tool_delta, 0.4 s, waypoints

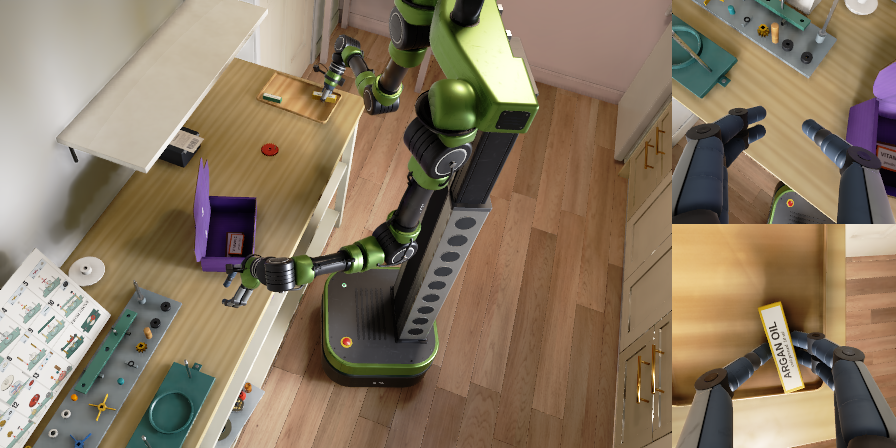R 99 1551 1769, -19 96 20, 34 -13 93, 19, tips 0 -20 144, 12 14 146, -12 18 146. L -169 1432 794, -58 81 -12, -20 0 98, 39, tips 0 29 145, 12 -28 146, -12 -28 146. Base. Camera 2434, 7 80 59, 100 -9 0

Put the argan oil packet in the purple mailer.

R504502481500500499485t500509498i500492497m500494498 L500500500500500500499t500499500i500500500m500500500 B500500500
